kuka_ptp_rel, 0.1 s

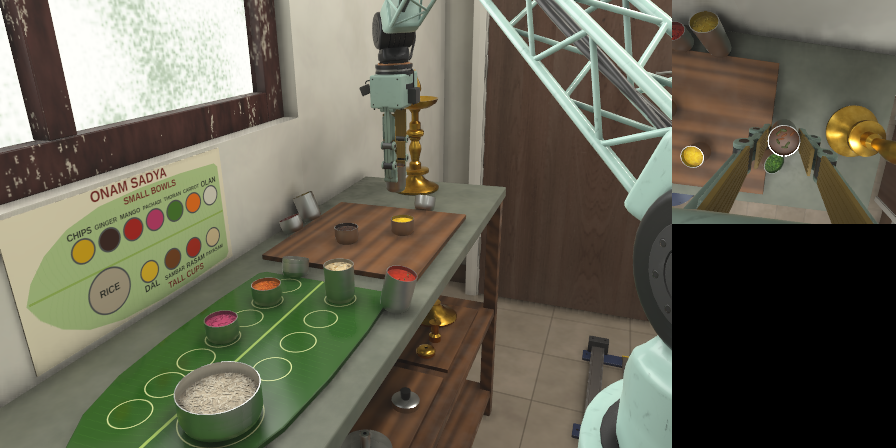R joints 53 56 58 0 65 -53, 638 -812 104, 0 0 -100, 0 -100 0, 51. Torso joints 27. Base. Camera 147 458 456, 44 -83 -34, -89 -45 -5

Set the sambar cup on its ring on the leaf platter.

PTP_REL {A1 -0.41, A2 -1.97, A3 2.88, A4 0.03, A5 -0.99, A6 1.78}
GRIP(41.0)
